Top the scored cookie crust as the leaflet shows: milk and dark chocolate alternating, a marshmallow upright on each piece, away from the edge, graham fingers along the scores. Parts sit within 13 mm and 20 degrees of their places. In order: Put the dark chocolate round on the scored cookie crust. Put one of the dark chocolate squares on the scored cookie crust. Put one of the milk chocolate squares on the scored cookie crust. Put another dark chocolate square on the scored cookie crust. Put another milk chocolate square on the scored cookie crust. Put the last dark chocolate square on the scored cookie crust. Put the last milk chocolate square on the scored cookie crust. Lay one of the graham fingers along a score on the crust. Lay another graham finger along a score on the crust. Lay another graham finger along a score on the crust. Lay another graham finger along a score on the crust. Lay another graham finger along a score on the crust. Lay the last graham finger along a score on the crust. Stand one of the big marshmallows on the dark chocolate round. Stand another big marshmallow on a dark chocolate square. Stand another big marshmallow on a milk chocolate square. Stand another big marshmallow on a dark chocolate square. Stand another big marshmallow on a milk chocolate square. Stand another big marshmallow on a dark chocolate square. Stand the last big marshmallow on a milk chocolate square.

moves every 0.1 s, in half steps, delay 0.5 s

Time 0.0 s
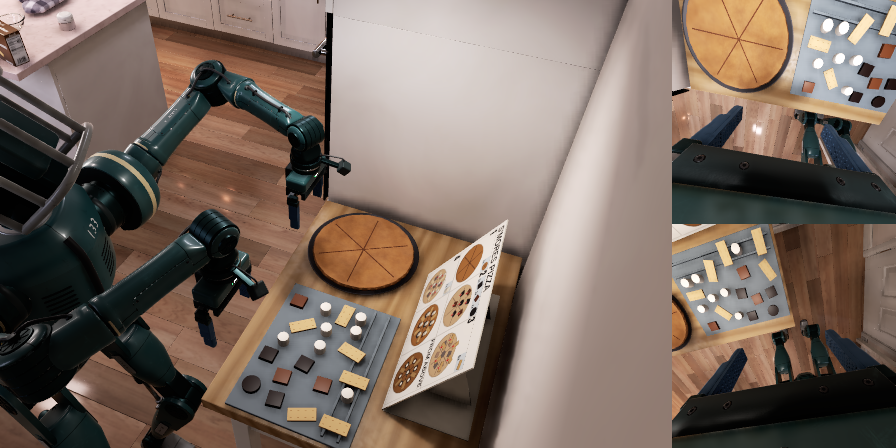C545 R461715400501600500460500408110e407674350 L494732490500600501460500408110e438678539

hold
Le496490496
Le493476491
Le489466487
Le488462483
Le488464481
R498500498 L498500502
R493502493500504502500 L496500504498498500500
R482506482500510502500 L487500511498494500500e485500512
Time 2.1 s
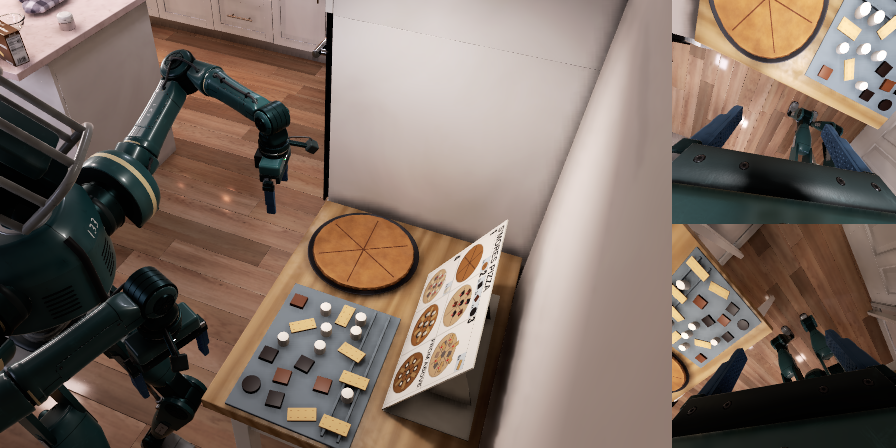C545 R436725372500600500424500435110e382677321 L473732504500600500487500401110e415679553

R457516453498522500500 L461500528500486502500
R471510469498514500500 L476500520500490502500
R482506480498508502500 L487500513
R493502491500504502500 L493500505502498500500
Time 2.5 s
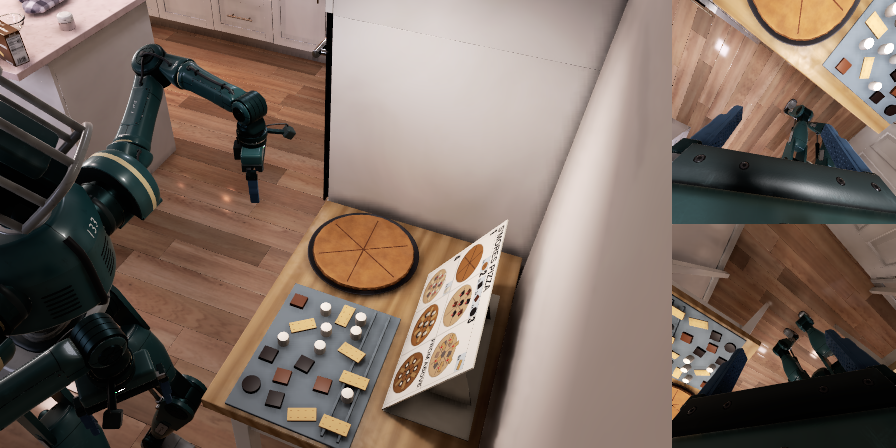C545 R421730356500600501409500458110e362684310 L460732513501600500505500400110e396676555

hold
R500500500
hold
hold
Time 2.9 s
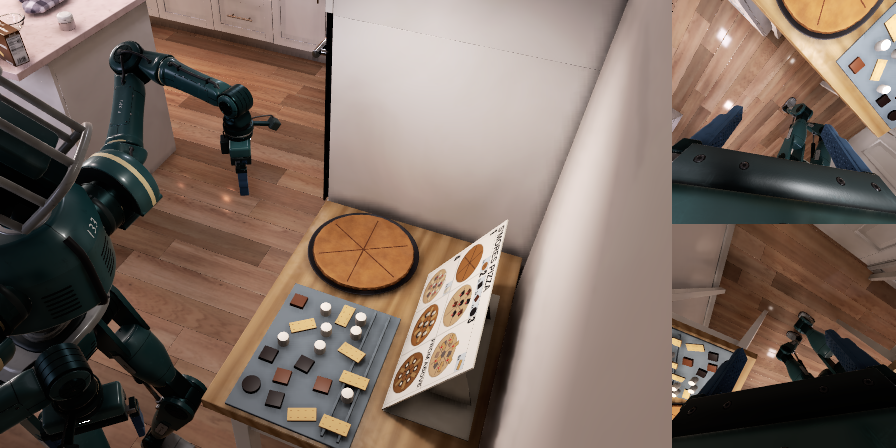C545 R414733348500600500405500469110e353689307 L454732518500600500513500401110e388675554

B500501500
B501503501
B502506503
B502510504
B503513505
B503515506
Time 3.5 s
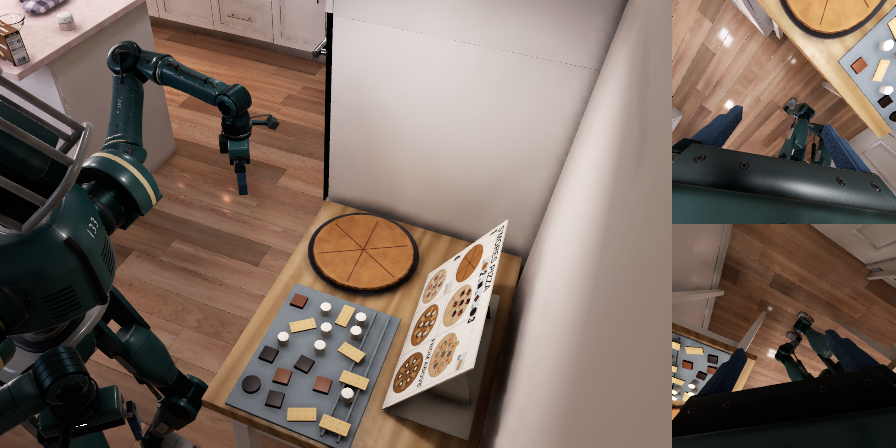C545 R414733348500600500405500469110e352689307 L453732518500600500513500401110e387675554

B504518507
B505520508
B505523509
B506525510
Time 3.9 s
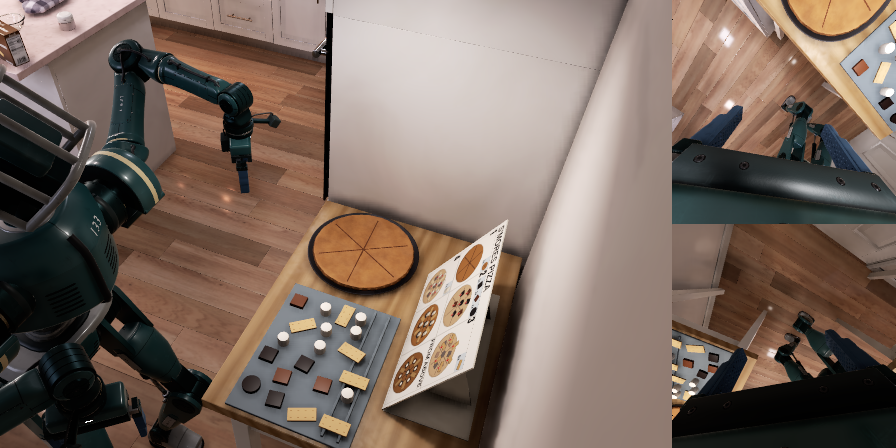C545 R417733351500600500405500469110e356689310 L455732521500600500514500401110e388675558

L500500500 B506528511
B507530512
B507532512
B507534513
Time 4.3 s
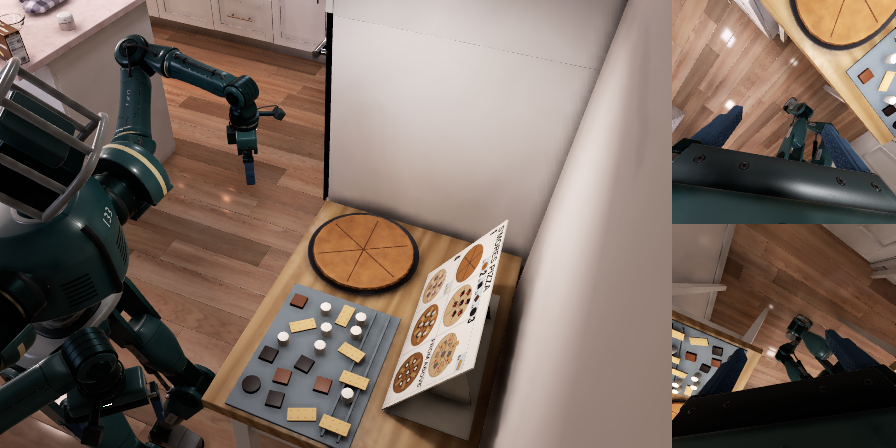C545 R423733359500600500406500467110e364689317 L457732530500600500516500401110e391675565

B508535514
B508537515
B509538515
B509539515
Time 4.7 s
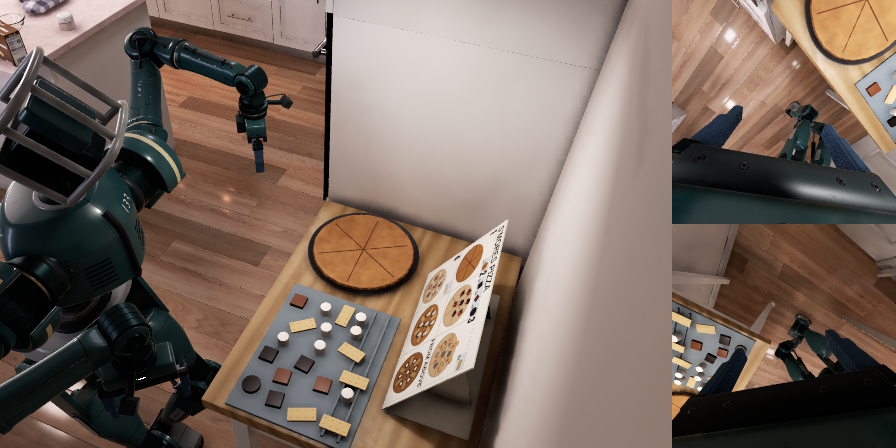C545 R433733371500600500407500463110e376689327 L462732543500600500519500402110e394675577

B509539515
B508540516
B508541516
B509541516
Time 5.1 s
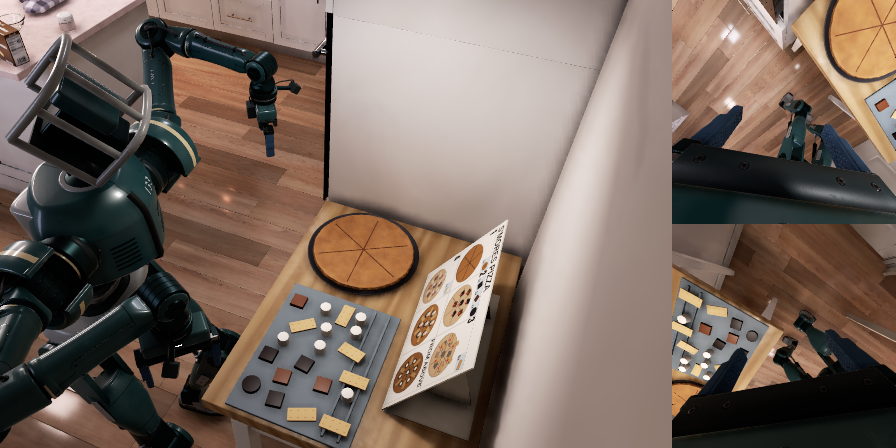C545 R443733385500600500408500460110e386689337 L466732557500600500523500403110e396675587

B509541516
B509540516
B509540516
B509540516
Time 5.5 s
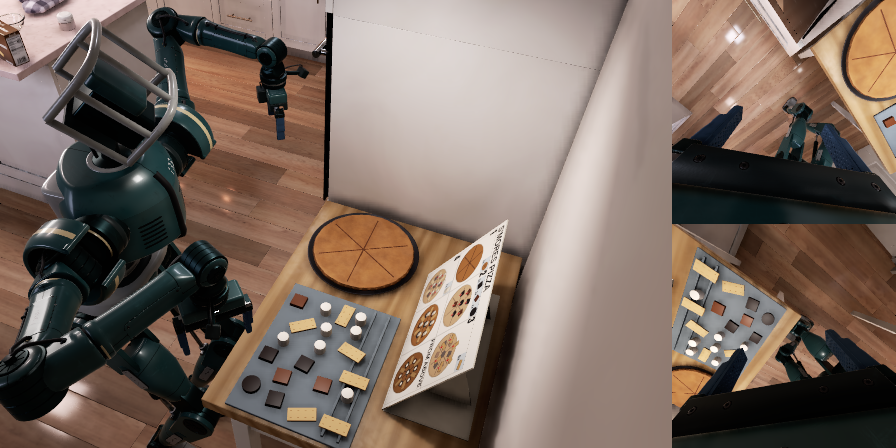C545 R457733405500600500410500455110e405689357 L471732579500600500528500404110e400675607

B509539515
B508538515
B508536514
B508534513
